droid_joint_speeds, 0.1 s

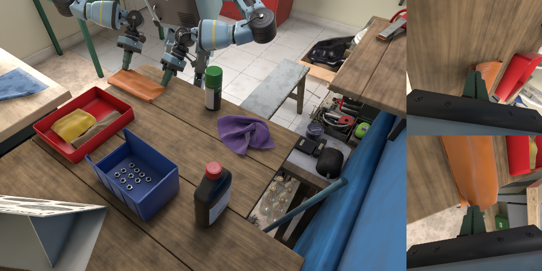R joints 103 26 -110 132 26 -97 34, 422 -91 26, 65 -4 -76, 73 -21 65, 2. L joints 100 48 -103 130 25 -63 172, 470 133 26, 60 -26 -76, 74 -20 65, 2. Torso joints 403. Base. Camera 1273 636 750, -61 -25 -75, -37 93 -1

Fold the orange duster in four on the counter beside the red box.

[0.02, 0.03, 0.02, 0.00, 0.03, 0.04, -0.03, 0.89, 0.03, -0.02, 0.02, -0.03, 0.06, 0.00, -0.02, 0.85, 0.000, 0.000, 0.000, 0.00]
